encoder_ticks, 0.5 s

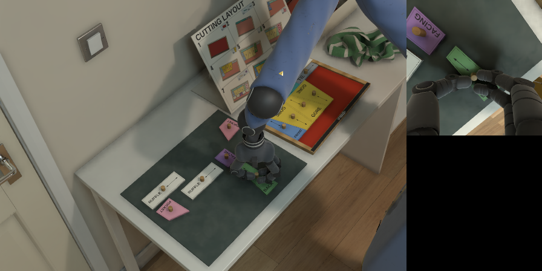R joints 125 5 -110 119 -61 24 -15, 539 132 16, -2 -4 -100, -79 -62 4, 5, tips 0 -16 158, 15 13 160, -15 9 160. Torso joints 442. Camera -47 860 1313, 48 -44 -76, -75 -66 -9
3466,2106,794,3397,1356,2322,1872,5,0,-16,158,15,13,160,-15,9,160,442

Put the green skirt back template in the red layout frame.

3480,2112,805,3396,1348,2341,1869,0,0,-10,155,15,7,158,-15,6,158,443
